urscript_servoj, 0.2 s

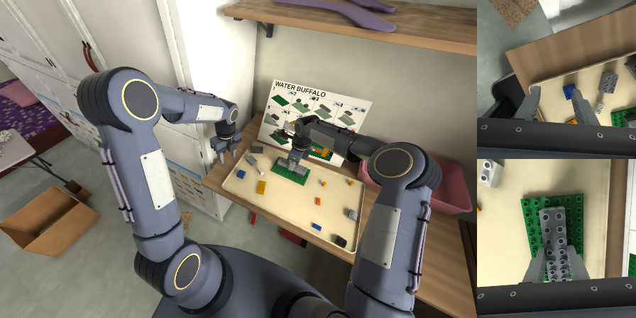R joints -11 63 17 63 -38 67 -41, 582 -16 881, 1 0 -100, 99 -16 1, 31. L joints -4 26 -6 99 -22 56 71, 464 243 951, 0 0 -100, 86 -52 0, 47. Torso joints 511. Base. Camera 42 29 1520, 59 23 -78, 37 -93 0
servoj([-0.1969, 1.1061, 0.3040, 1.1077, -0.6640, 1.1678, -0.7191]) # right
rq_move(184) # right
servoj([-0.0743, 0.4620, -0.0970, 1.7363, -0.3762, 0.9763, 1.2337]) # left
rq_move(147) # left
set_torso([0.511])
set_base([0.000, 0.000, 0.0000])

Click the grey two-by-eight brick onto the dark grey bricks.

servoj([-0.1896, 1.1305, 0.2977, 1.1083, -0.6682, 1.1433, -0.7187]) # right
rq_move(206) # right
servoj([-0.0736, 0.4653, -0.0966, 1.7303, -0.3751, 0.9801, 1.2322]) # left
set_torso([0.510])
set_base([0.000, 0.000, 0.0005])
